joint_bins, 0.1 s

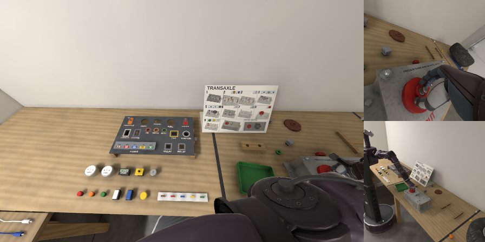R joints 43 113 -118 84 9 -12 146, 56 -694 128, 0 -1 -100, 15 -99 1, 28, tips 12 18 104, 21 58 105, 5 59 106, -9 36 47, -18 35 43. Torso joints 802. Base. Head -20 50. Camera 121 -31 668, 60 -22 -77, -34 -94 0

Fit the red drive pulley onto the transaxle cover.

128 128 128 128 128 128 128 115 128 129 128 127 129 128 128 129 127 128 127 130 128 128 130 128 128 128 128 128 128
